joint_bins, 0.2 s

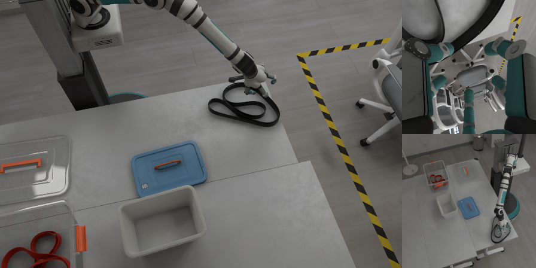R joints 35 64 66 40 39 -87, 728 -347 129, 47 16 -87, 80 33 50, 82, tips 0 -49 147, 47 -15 147, 29 40 147, -28 39 147, -46 -15 147. Torso joints 739. Camera 277 -1234 1345, 9 50 -86, 98 -22 -2

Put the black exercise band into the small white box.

126 133 123 119 127 135 115 128 132 126 122 130 126 124 122 126 132 123 127 134 130 126 128
